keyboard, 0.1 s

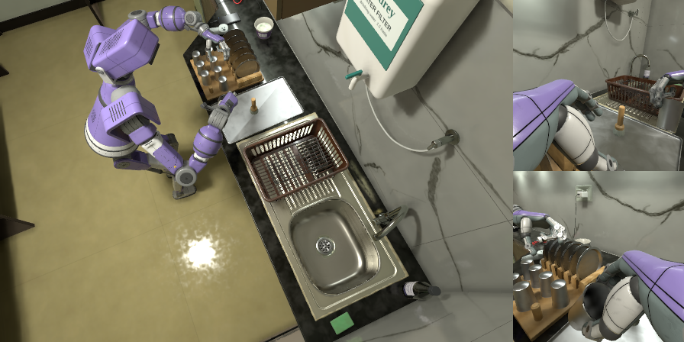R -183 1267 840, -30 81 51, 69 -19 70, 46, tips 15 15 125, 24 76 126, 6 75 125, -10 43 56. L -220 1248 1074, 12 72 -69, -94 30 15, 64, tips 15 -7 124, 23 -86 125, 7 -86 125, -10 -40 66. Base. Camera 2293, -2 94 35, 100 2 0

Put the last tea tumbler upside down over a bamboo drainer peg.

R> d5 r3 w5 i3 e1 j3 x15 L> d10 r5 s1 k4 q2 j1 x1
